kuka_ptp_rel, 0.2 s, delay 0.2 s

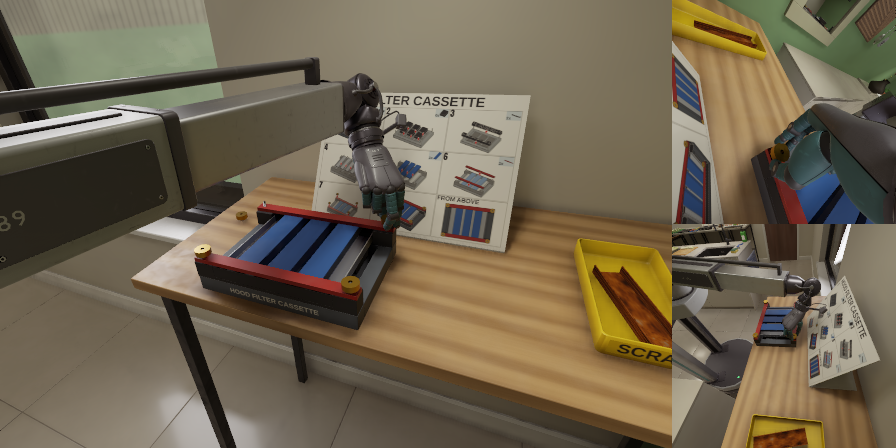R joints 26 87 282 -29 -109 126, 639 -397 84, 1 -1 -100, -92 -40 -1, 20, tips 15 30 122, 24 64 123, 6 65 123, -8 28 64, -17 31 56. Torso joints 710. Base. Camera 35 -387 425, 86 13 -50, 11 -99 -6

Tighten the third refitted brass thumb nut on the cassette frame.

PTP_REL {A1 -1.06, A2 -0.15, A3 -42.7, A4 -5.45, A5 12.34, A6 -18.91}
GRIP(23.0)
SET_thumb({thumb_x 0.3, thumb_y -1.1, thumb_z 0.2})
SET_index({index_x 0.1, index_y 1.2, index_z 0.2})
SET_middle({middle_x 0.0, middle_y 1.0, middle_z 0.5})
SET_ring({ring_x 0.5, ring_y 0.0, ring_z -1.0})
